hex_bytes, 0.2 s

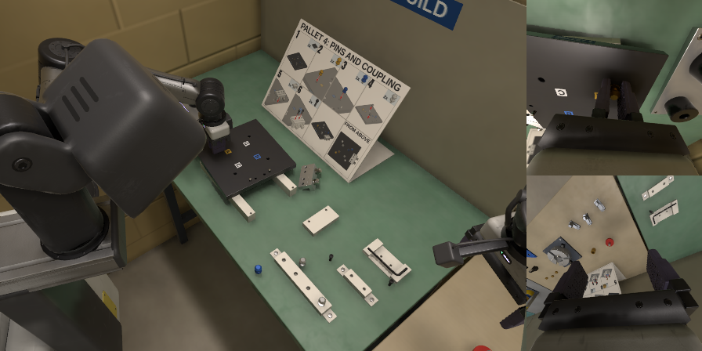R 316 502 228, 0 100 0, -26 0 96, 94. L -134 783 771, 0 100 0, -48 0 88, 15. Base. Camera 847, 0 77 64, 100 0 0

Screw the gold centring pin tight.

8008008008008008000007FD7F38038027FFD43FFF800800800
